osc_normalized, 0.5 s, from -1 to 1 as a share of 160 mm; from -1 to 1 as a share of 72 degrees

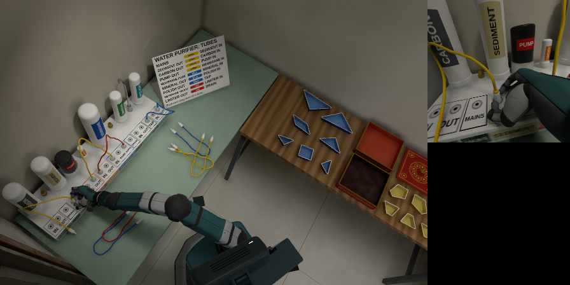R 613 501 53, 11 76 -64, 99 -8 7, 12, tips 19 28 108, 17 67 109, 6 43 65. Base. Camera -12 351 1580, 32 -33 -89, -56 -82 11

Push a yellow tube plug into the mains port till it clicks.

[-0.004, -0.055, 0.045, -0.001, 0.000, -0.009, 0.69, -0.004, 0.006, -0.013, 0.001, -0.012, -0.005, 0.000, -0.001, 0.038, 0.000, 0.000, 0.000]
